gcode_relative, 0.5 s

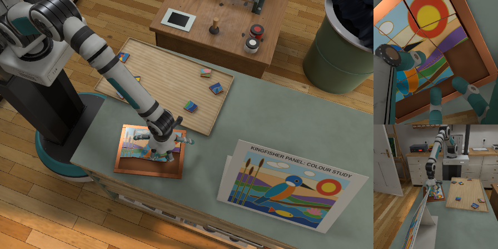R 662 -159 55, 0 0 -100, 29 -96 0, 48, tips 0 -35 147, 112 -36 129, 19 26 147, -17 23 147, -112 -36 129. Base. Camera 842 -515 1113, -11 42 -90, 94 34 4

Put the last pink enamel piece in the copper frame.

G91 G1 X9.3 Y126.3 Z7.6 A0.0 B0.0 C0.0 S48.0
